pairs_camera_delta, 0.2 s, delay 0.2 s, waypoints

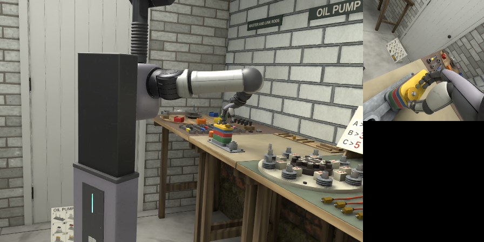R 224 11 1507, -5 99 16, -54 -16 83, 41, tips 16 10 105, 20 63 105, 5 63 105, -8 34 56. Base. Camera 1203, 6 -99 -16

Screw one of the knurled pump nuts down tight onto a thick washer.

position x=+0 y=+4 z=-17 rotation rx=+0.4 ry=-1.1 rz=-0.1 grip=-11 thumb thumb_x=-5 thumb_y=+8 thumb_z=-1 index index_x=+0 index_y=+0 index_z=+0 middle middle_x=+0 middle_y=+0 middle_z=+0 ring ring_x=+0 ring_y=+0 ring_z=+0 | base forward=+1 left=+0 turn_left=+0.1
